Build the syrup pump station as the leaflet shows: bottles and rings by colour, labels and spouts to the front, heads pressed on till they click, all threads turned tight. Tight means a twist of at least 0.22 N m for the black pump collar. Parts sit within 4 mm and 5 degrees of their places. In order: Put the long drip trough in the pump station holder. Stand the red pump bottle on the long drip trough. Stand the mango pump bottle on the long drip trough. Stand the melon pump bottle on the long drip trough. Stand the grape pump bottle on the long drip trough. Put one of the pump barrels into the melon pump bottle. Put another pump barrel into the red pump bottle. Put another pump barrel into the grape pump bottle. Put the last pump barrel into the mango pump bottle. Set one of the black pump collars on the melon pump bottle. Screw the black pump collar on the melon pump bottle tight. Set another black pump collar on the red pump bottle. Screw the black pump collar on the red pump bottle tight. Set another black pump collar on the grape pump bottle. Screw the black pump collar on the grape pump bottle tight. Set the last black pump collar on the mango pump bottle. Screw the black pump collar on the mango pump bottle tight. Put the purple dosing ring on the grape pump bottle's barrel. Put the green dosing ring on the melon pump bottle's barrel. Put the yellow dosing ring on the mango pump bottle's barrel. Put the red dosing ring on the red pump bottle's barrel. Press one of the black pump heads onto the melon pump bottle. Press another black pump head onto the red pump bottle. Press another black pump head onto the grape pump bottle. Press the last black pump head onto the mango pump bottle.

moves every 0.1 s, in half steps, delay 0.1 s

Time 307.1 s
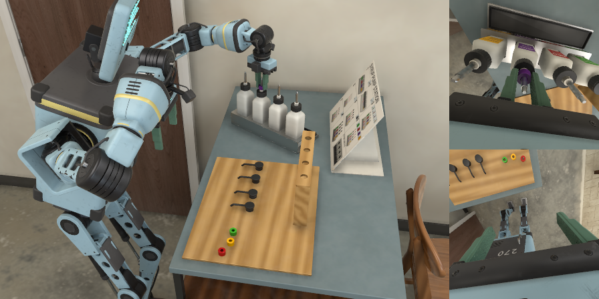C536 R451684520500600500478500402110e425667457 L526740674500600500572500431023e457696707

L500500500501500501511
hold
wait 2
L500498500
L500484500
L500464500
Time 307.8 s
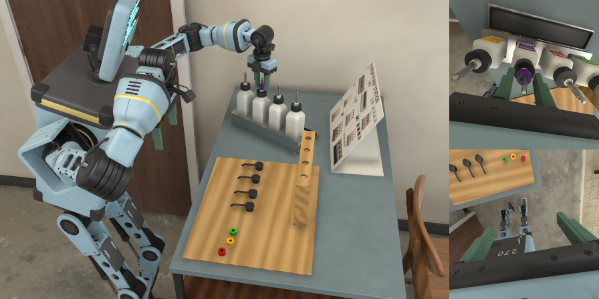C536 R451685520500600500478500402110e425667457 L526739674500600501572501431034e457696707

L500440497
L498428493
L490440469
L481462444500500500508
L477490422
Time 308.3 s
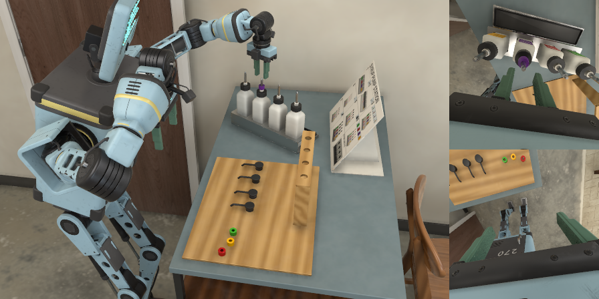C536 R451684520500600500478500402110e425667457 L525725671500600500572500431034e459692705

L474510408
L475524400e521496481
L478530403
L481536403
L484542403
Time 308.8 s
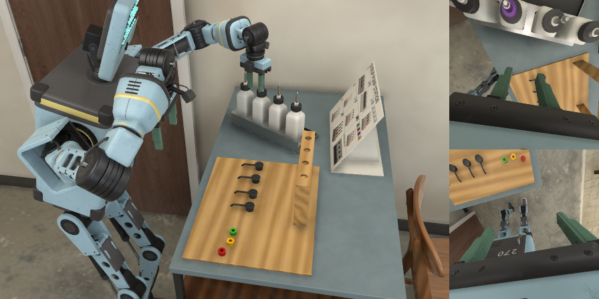C536 R451684520500600500478500402110e425666457 L517727647500600501572500431042e465691700

L486538403
L485538404
L484540403
L485540404499502499500e538508448
L485540404e537506442
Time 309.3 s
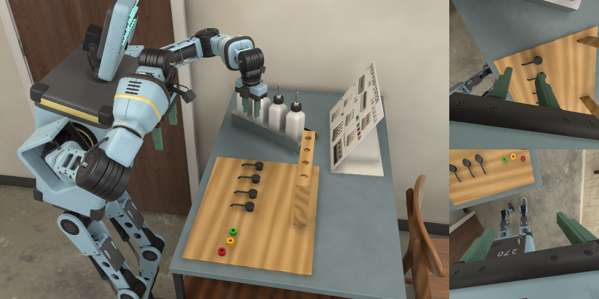C536 R451685520500600500478500402110e425667457 L512738620499600501572501431042e476695687

L484538403
L484538403
L482540404
L482540404
L482538404
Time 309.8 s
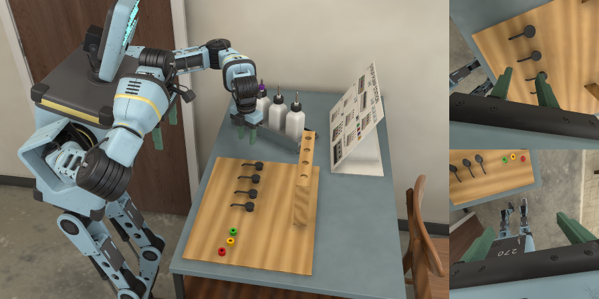C536 R451684520500600500478500402110e425667457 L507749593500600501572501430042e485698667

L482538404
L485540404
L485540404
L482540404497500500500
L482540404
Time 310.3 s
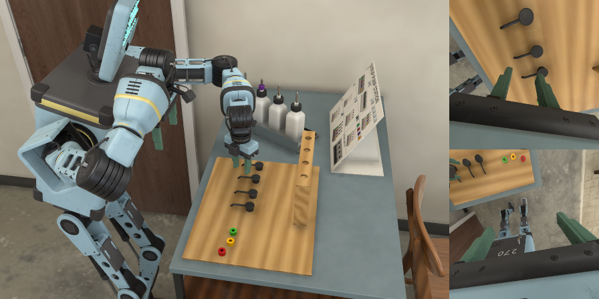C536 R451685520500600500478500402110e425667457 L502760567500600501572501430042e490704643

L484540406
L484540403
L482540404500500500500
L484538406
L485536413
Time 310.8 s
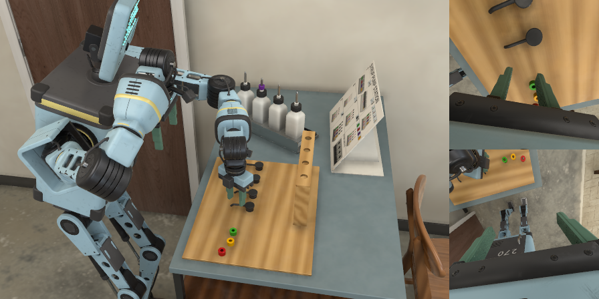C536 R451685520500600500478500402110e425667457 L496771540499600500572501430042e486710617

L488528434
L493518458
L499508480
hold
hold
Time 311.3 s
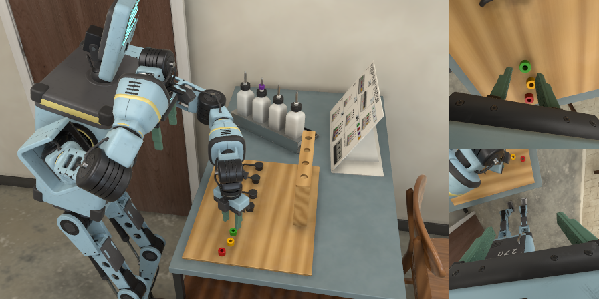C536 R451685520500600500478500402110e425667457 L493778525500600500572500430042e478714600

hold
hold
hold
L500510500
L500524500
L501536499
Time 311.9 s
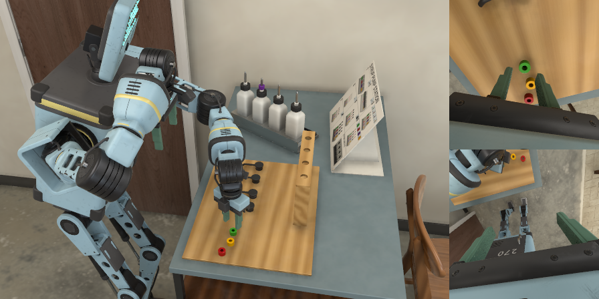C536 R451685520500600500478500402110e425667457 L493779525500600500572500430042e478714600

L501542499
L500536500
L500526500
L500512500
hold
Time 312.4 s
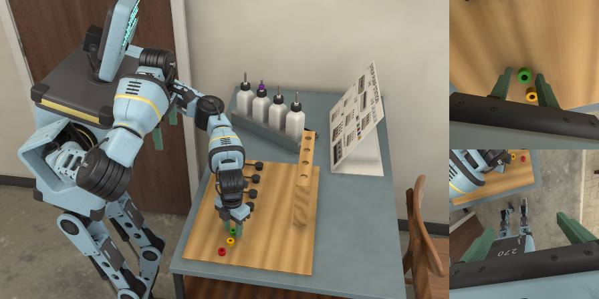C536 R451685520500600500478500402110e425667457 L493788525500600500572500430042e476719599

hold
L500500500500500500478
hold
hold
hold
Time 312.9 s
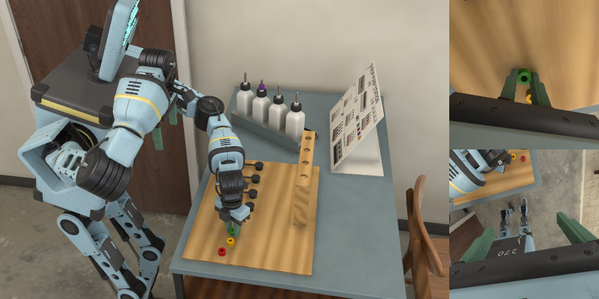C536 R451685520500600500478500402110e425667457 L493788525500600500572500430023e476719599

hold
L500500500500500500495
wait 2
L500484500
L502466504
L514450524
L523444546
L534444567
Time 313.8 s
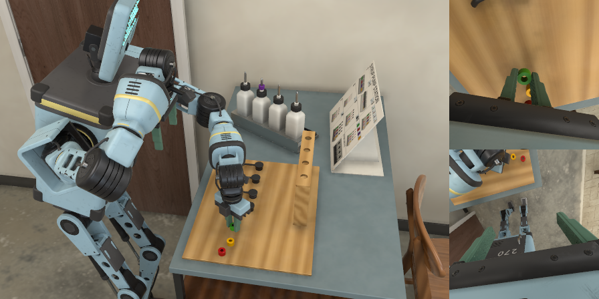C536 R451685520500600500478500402110e425667457 L494782527500600500572500430023e479716602

L540450581
L543452586
L544454588
L543454586
L544454585
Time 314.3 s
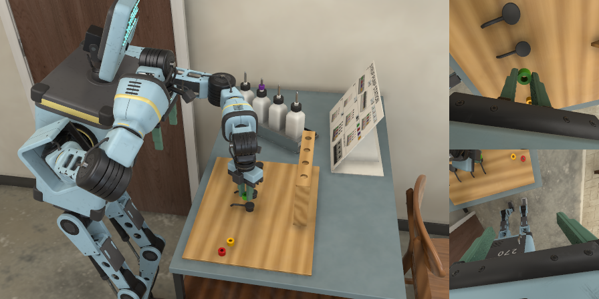C536 R451685520500600500478500402110e425667457 L506768548500600499572500430023e488708624

L544454585
L543452586
L543454586
L543454586
L543456586e494470560
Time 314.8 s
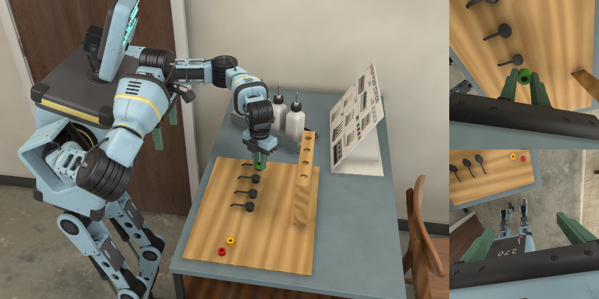C536 R451685520500600500478500402110e425667457 L519755572500600500572500430023e490701644

L546456586
L544456588
L543454586
L544454585
L544454585
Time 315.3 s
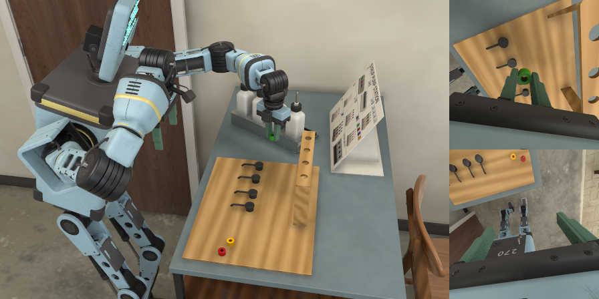C536 R451685520500600500478500402110e425667457 L531742595500600499572500430023e488694659

L543454586
L543452586
L543456586
L544460588
L546466589
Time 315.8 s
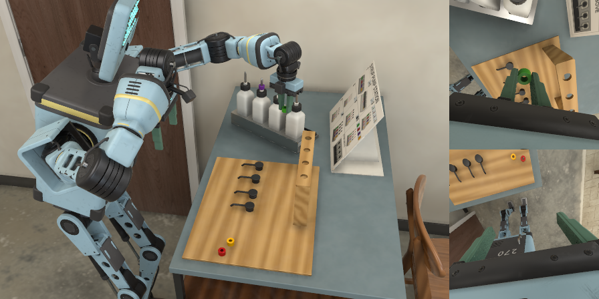C536 R451685520500600500478500402110e425667457 L544729619500600499572500430023e485689667

L544472590
L543484592
L541494585
L529506560
L517516535
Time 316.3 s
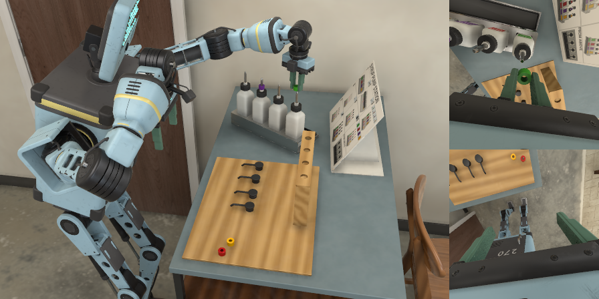C536 R451685520500600500478500402110e425667457 L557723643500600499572500430023e485685665

L509516514
hold
hold
hold
L491500489
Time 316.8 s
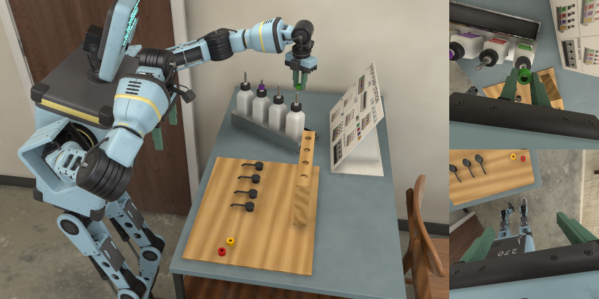C536 R451685520500600500478500402110e425667457 L559725648500600500572500430023e485686664

L484500482
L488504486
L496510496
L500516500
L500520500
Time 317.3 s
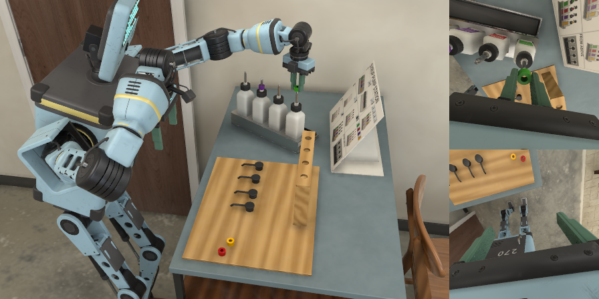C536 R451684520500600500478500402110e425667457 L557726646500600500572500430023e484687667

L500522500
L500524500
L500534500
L501554501
L504542501
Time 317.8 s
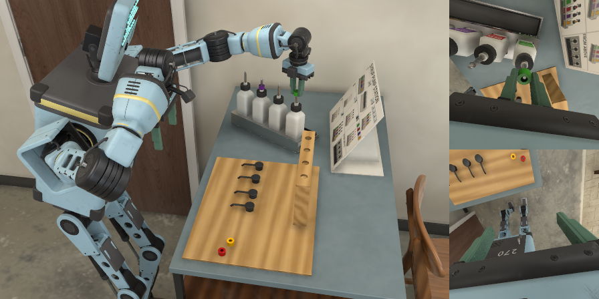C536 R451685520500600500478500402110e425667457 L557733645500600500572500430022e484691669

L500524500
L499510499
hold
L500500500
hold
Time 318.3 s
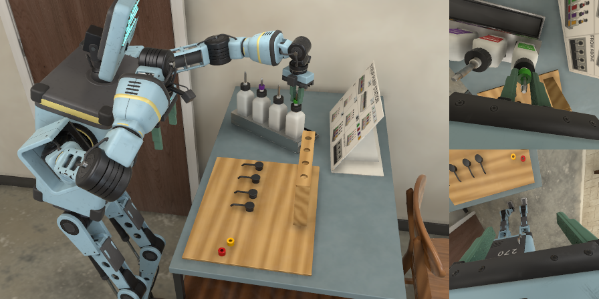C536 R451684520500600500478500402110e425667457 L557739645500600500572500430022e484694670

L500500500500500500512
L500500500
hold
hold
L500498500
L500488500
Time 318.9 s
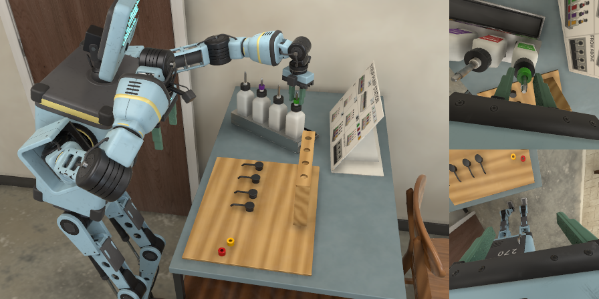C536 R451685520500600500478500402110e425667457 L557739645500600500572500430034e484694670

L500472500
L500448500
L499432499
L494438492
L488460483
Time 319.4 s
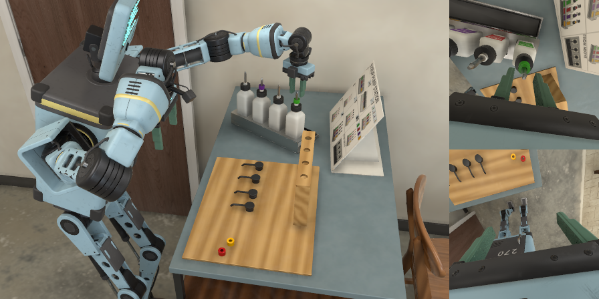C536 R451684520500600500478500402110e425667457 L557729646500600500572500430034e484689668

L477486465
L468502446
L465514435
L465518432e499504504
L473516447500500500500
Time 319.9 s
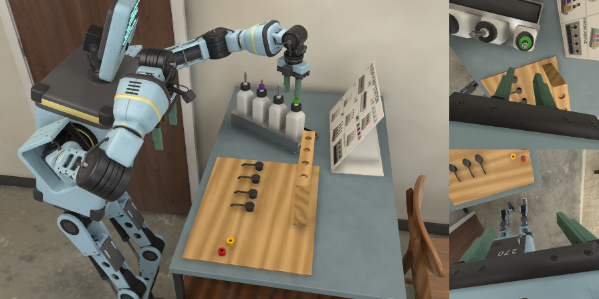C536 R451685520500600500478500402110e425667457 L550725634500600500572500430034e484688670

L483508468
L492504485
hold
L500500500
hold
hold
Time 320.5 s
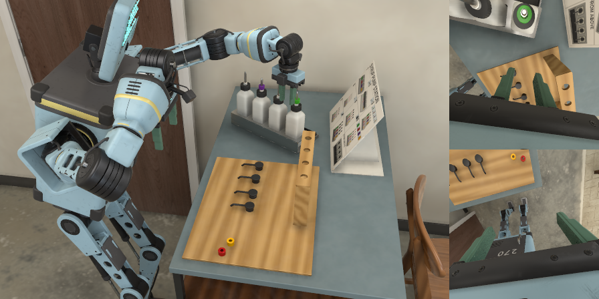C536 R451685520500600500478500402110e425667457 L545727626500600500572500430034e484688670

B500496501
B500489501
B501482501
B502476501
B502471501
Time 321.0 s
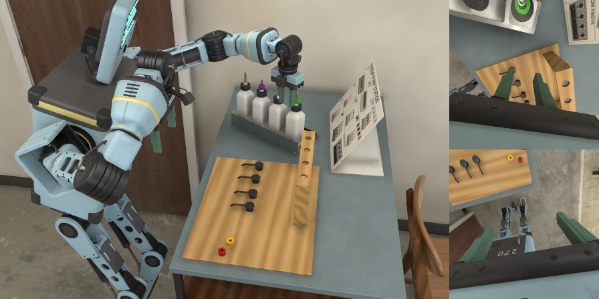C536 R450684515500600500478500402110e424667453 L544727622500600500572500431034e483688666

B501469501
B501468501
B502469501
B502472501
B501476501
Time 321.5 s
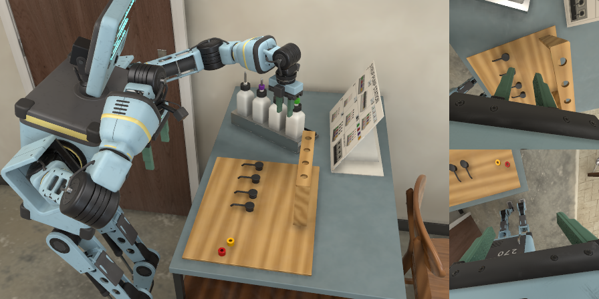C536 R447684498500600500479500402110e422667436 L541727605500600500572500431034e479688650

B501482501
B500489501
hold
hold
hold
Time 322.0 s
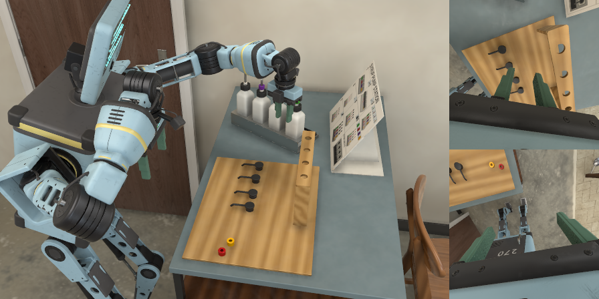C536 R446685491500600500479500402110e421667428 L540727598500600500573500431034e478688642

hold
hold
hold
hold
hold
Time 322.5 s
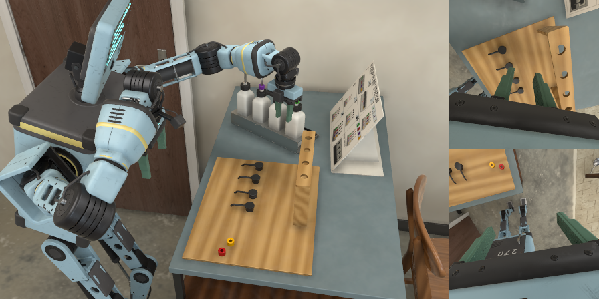C536 R446685491500600500479500402110e421667428 L540727599500600500573500431034e478688642

L494508489500500500508
L485516472
L473528450
L463538431
L457546422
